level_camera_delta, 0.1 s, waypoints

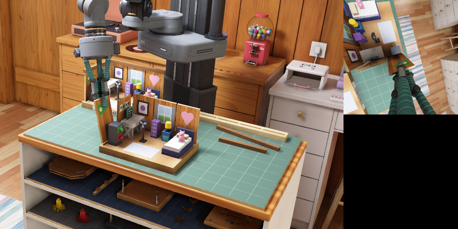R -177 532 1334, 14 95 -29, 3 -29 -96, 11. Base. Camera 681, 3 38 92, 100 -7 0

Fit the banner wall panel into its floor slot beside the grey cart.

R504503498500500500497 B500500500
